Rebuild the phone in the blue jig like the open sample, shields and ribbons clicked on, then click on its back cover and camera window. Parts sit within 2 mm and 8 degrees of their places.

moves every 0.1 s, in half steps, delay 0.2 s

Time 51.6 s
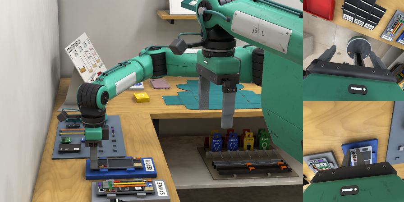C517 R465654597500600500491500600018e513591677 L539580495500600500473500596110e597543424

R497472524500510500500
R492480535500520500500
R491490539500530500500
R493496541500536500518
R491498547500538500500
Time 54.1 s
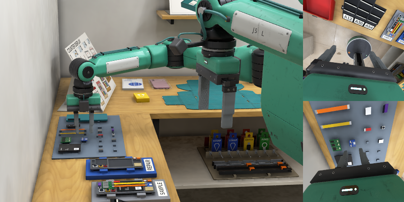C517 R452649657500600500599500512036e533589703 L539580495500600500473500596110e597543425

R498510518
R499516512500500502500
R501518504
R502510500
hold
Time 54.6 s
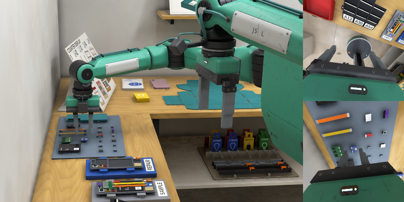C517 R451653661500600501600500510036e534590703 L539580495500600500473500596110e597543425

hold
hold
R502498498
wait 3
R504504499498500500500
R504512499
R504514501
R502512500
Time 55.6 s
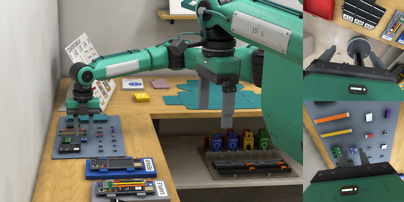C517 R451654661500600500600500510036e534590703 L539580495500600500473500596110e597543425

R502508498
hold
hold
hold
R502496500
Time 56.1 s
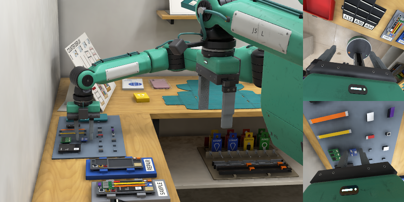C517 R451657661500600500600500510036e534591703 L539580495500600500473500596110e597543425

hold
hold
hold
R502498498500500500482
hold
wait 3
